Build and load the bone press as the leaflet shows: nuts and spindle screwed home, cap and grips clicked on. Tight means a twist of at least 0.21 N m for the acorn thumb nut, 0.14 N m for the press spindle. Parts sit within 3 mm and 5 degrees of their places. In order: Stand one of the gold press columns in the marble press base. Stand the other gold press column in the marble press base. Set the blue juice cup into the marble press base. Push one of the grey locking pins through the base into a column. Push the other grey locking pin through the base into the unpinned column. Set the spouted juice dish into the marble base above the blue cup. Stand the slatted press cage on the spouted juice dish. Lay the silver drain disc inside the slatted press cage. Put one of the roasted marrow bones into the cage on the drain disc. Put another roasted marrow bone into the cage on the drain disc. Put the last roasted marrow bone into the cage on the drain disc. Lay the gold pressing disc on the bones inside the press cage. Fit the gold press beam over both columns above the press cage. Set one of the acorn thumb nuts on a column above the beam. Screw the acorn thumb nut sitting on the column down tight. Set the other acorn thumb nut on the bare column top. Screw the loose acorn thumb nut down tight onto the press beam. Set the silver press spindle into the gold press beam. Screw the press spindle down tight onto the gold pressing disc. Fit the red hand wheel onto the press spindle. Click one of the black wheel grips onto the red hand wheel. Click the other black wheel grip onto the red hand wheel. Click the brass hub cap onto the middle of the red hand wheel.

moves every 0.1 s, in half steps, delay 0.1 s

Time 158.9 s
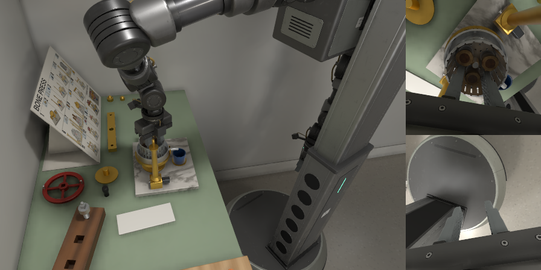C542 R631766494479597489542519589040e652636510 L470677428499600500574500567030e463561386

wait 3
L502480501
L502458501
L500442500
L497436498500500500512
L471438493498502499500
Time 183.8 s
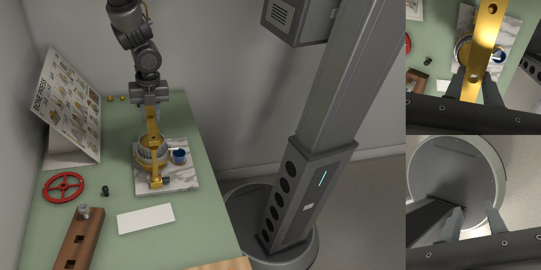C542 R633766500477597494561519577040e658636511 L468650431500600499598500521030e453522412

hold
hold
hold
hold
L502492501497500501500
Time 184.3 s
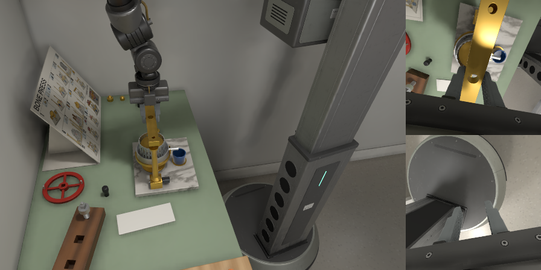C542 R633766499477597494561519577040e658636511 L468650431500600499598500521030e453522412

hold
L502496501
L500500500
L502492501
hold
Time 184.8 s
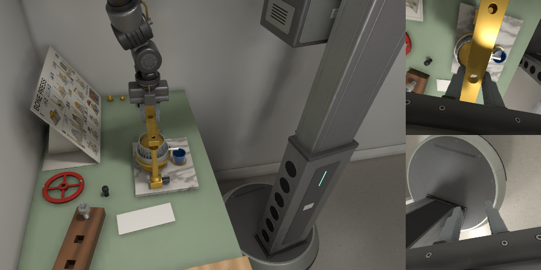C542 R633766499477597494561519577040e658636511 L468650431500600498598500521030e453522412

hold
hold
hold
hold
hold
L501494503
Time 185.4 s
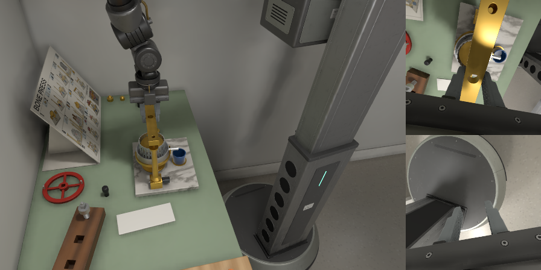C542 R633766499477597494561519577040e658636511 L468650431500600497598500521030e453522412

L498494503502500501500
L496494500
L496494495
L499494494
L502494494
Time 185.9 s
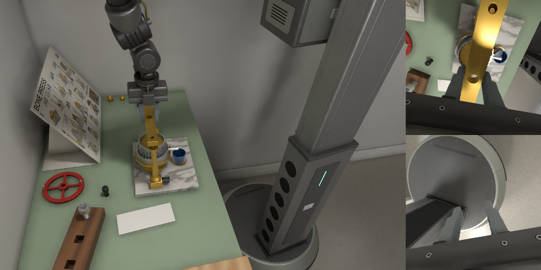C542 R633766499477597494561519577040e658636511 L467650431500600498598500521030e453522412

L506494494
L508494498
L509494501
L507494504
L506494506
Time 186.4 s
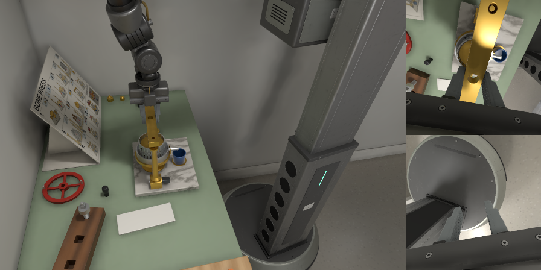C542 R633766499477597494561519577040e658636511 L468650430500600498598501521030e453522412

L502494504
L497496501
hold
hold
hold
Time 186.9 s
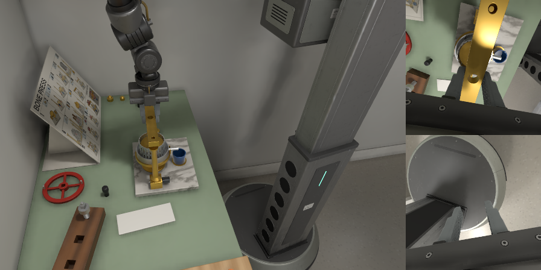C542 R633766499477597494561519577040e658636511 L468650431500600498598501521030e453522412

hold
hold
L503498499
L503502499
L502504501
L502506501
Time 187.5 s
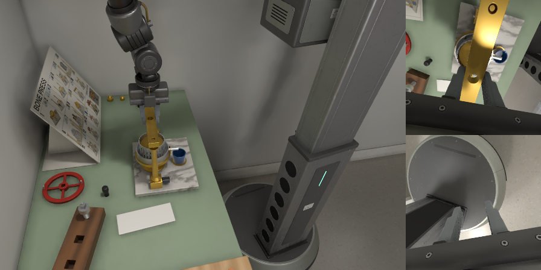C542 R633766499477597494561519577040e658636511 L468652431500600498598501521030e452524412

L502506501
L503504499498500499500
L503504499
L502502501
L502498501
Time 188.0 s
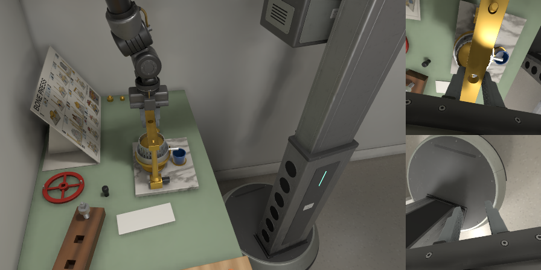C542 R633766499477597494561519577040e658636511 L468655431500600498598500521030e451526413

L502492501
hold
hold
hold
hold
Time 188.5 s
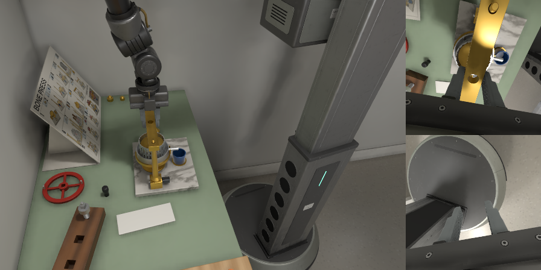C542 R633766499477597494561519577040e658636511 L468655431500600498598500521030e451526413

hold
L502500501500500500514
hold
hold
hold
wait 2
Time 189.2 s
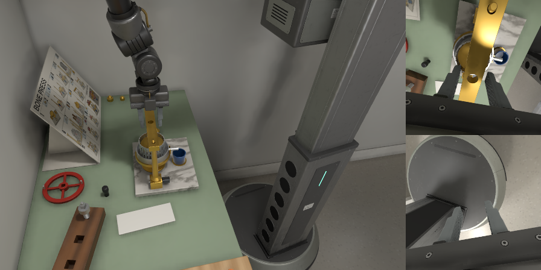C542 R633766499477597494561519577040e658636511 L468655431500600498598500521044e451527413

hold
L500476500
L498454503
L487440520502500501500
L475438543504500500503
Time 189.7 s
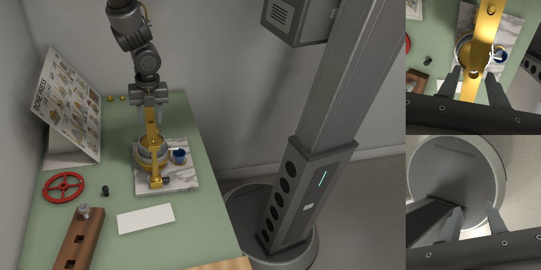C542 R633766499477597494561519577040e658636511 L467648432500600498598500521044e454519412

L459456569504500500500
L448478586504500500500
L440496595507498500500
L440504595507498500500
L444508592506498502500
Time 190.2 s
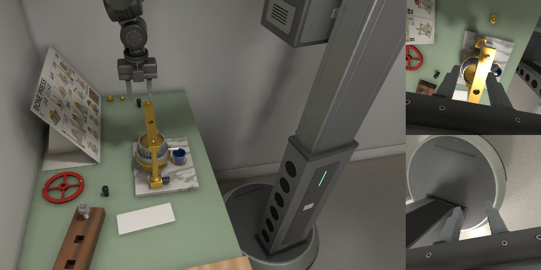C542 R633766499477597494561519577040e658636511 L455641452500600503598500521047e452521414

L444510592505500503500
L443512594506500502500
L443516594508498503500
L443518594508498503500
L444518592505500503500
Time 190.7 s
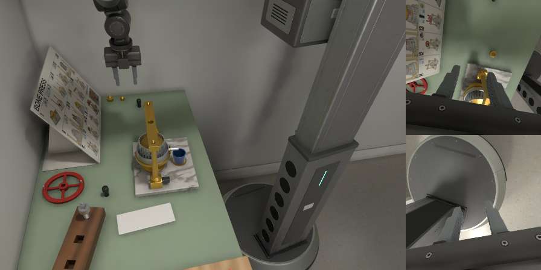C542 R633766499477597494561519577040e658636511 L439644477498600509597499523047e446541422

L444520592505500503500
L447520592505498503500
L445522591508498503500
L444522592508500503500
L445524591505500503500e499554587
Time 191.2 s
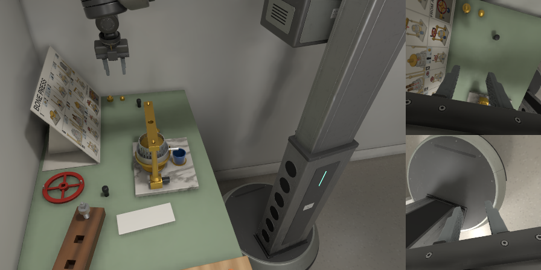C542 R633766499477597494561519577040e658636511 L424650501498599515597499523047e444564439

L445524591505498503500
L444524588507498504500
L449524581
L460522563504500505500
L472518541
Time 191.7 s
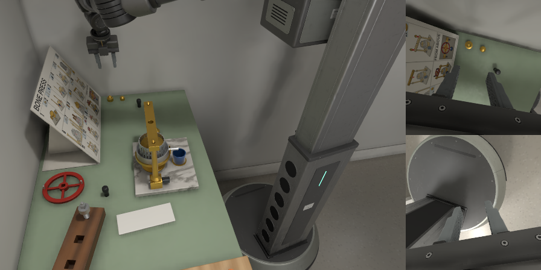C542 R633766500477597494561519577040e658636512 L411656524497598520597498524047e446573464

L484510518
hold
hold
L498500499
hold
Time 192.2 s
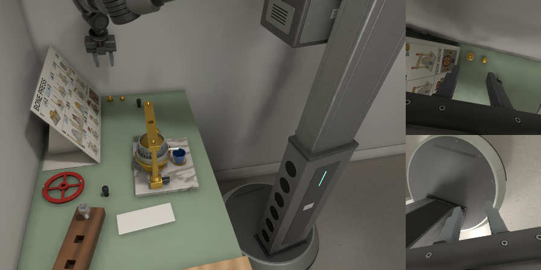C542 R633766499477597494561519577040e658636512 L408658528495598521597500524047e447573468

hold
R500508500e496506495 L500506500
R500520500e496520495 L500520500e499520502
R500534500e498534496 L501536498e501534503
R500546500e479542477 L500546500e501542503
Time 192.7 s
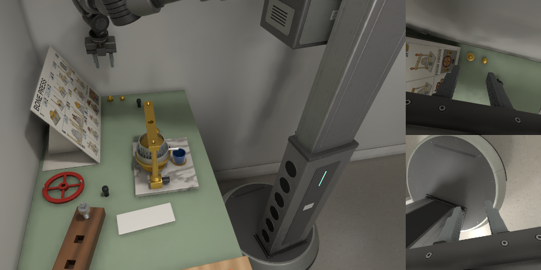C542 R633769499477597494561519577040e657640510 L408661528495598521597500524047e447577469

R500554500e446542442 L500552500e502546504
R500550500e461544457 L500550500e501546503
R500548500e489544488 L498546499e502546501
R503548499e502544501 L500542500e500546500
R500548500e500544500 L503544502e502546501
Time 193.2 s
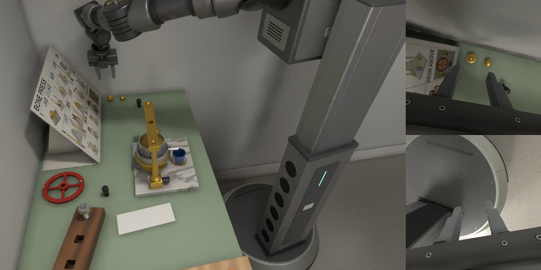C542 R633782499477597494561519577040e651652503 L407674528495598521597500524047e447590469

R500546500e500544500 L502544501e500544500
R500546500e500544500 L500544500e500544500
R500546500e500544500 L498544499e500544500
R500542500e531546534 L500540500e500544500
R500530500e558540562 L502528501e498538496
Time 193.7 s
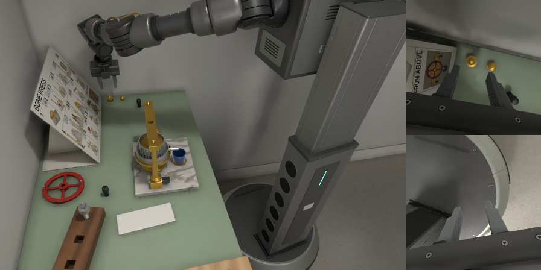C542 R633794499477597494561519577040e653665506 L408687528495598520597500524047e447602469

R504514500e540522542 L502512501
Re508506510
hold
hold
hold
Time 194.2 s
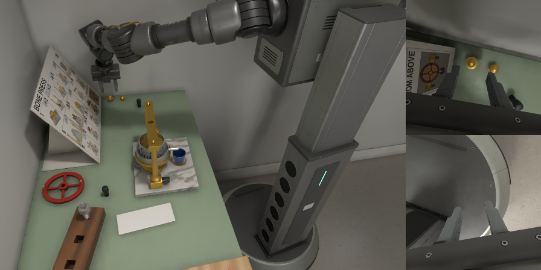C542 R633797499477597494561519577040e658667511 L408689528495598521597500524047e447604468

L502502501500488500500
L502504501500478500500
L500504500498476499500
L500504500498480499500
L500502500500488500500
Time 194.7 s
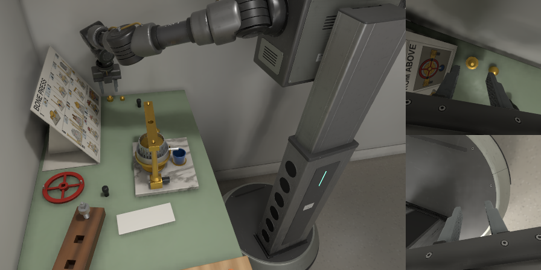C542 R633797499477597494561519577040e658667511 L408690528493598519593500538047e448606469

hold
hold
L500500500
hold
L498510503
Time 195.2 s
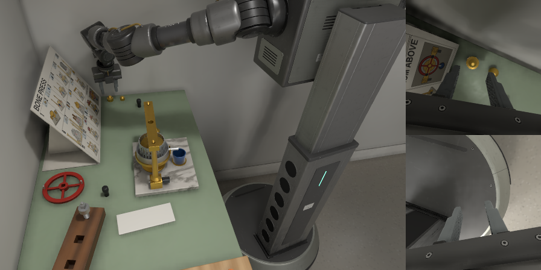C542 R633797499477597494561519577040e658667511 L408690528492598519591500541047e448606468

L496524507499498502500
L495538508
L495542508
L496540507
L496536507
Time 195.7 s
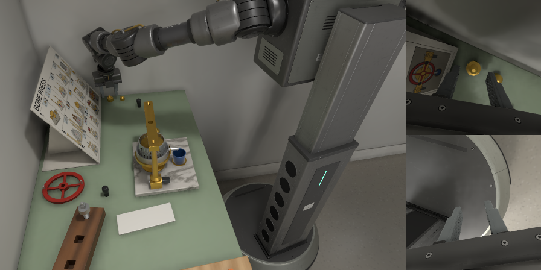C542 R633797499477597494561519577040e658667511 L406698530491598518591500541047e451610475

L498526506
L501510503
hold
L499500497500500500460
L500500500500500500460
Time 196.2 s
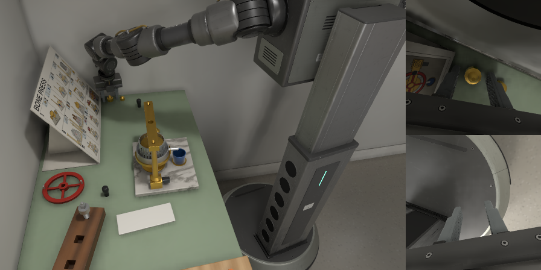C542 R633797500477597494561519577040e658667511 L406703531491598518591501541047e452611478

L500500500500500500460
L500500500500500500472
hold
hold
hold
hold
